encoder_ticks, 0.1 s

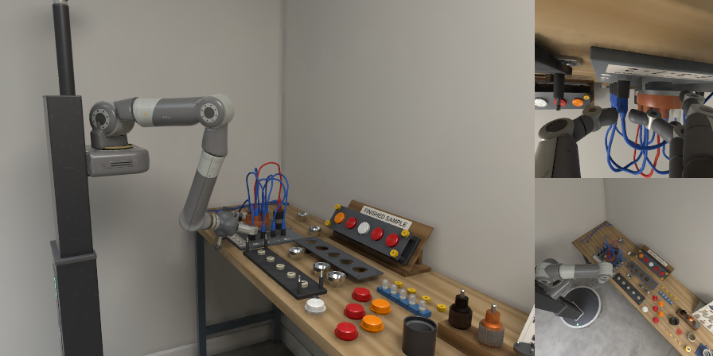R joints 48 80 5 122 -20 -99 -80, 531 -139 60, 94 15 -30, -16 99 1, 15, tips 0 -21 157, 30 99 175, 0 17 160, -30 95 176. Torso joints 977. Base. Camera -228 -1531 558, 51 84 -18, 86 -51 1
2591,2955,2103,3441,1817,926,1135,15,0,-21,157,30,99,175,0,17,160,-30,95,176,977,0,0,2048

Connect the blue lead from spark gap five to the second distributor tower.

2585,2921,2092,3489,1826,935,1122,20,0,-23,157,30,115,164,0,21,160,-30,113,166,977,0,0,2048
